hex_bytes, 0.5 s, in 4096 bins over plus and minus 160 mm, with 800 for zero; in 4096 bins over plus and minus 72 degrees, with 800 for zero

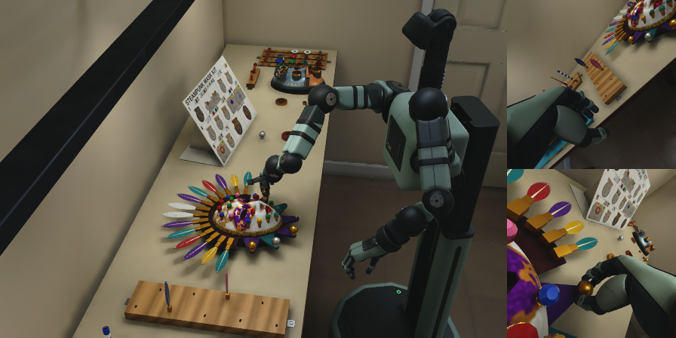R 25 1185 1484, -1 100 0, -18 0 98, 21, tips 12 22 105, 21 55 106, 4 55 105, -8 36 47. L 251 1010 951, 0 100 0, 100 0 -7, 27, tips 13 -20 104, 18 -58 105, 3 -59 105, -10 -59 102. Base. Camera 1249, -1 59 81, 100 1 0

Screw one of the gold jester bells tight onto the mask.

8017FF8057FF8073B991F7FD78B7F77FC88C80480C8797F48007F9823800800800800800800AC6800800800800800800800800800800800800800800800
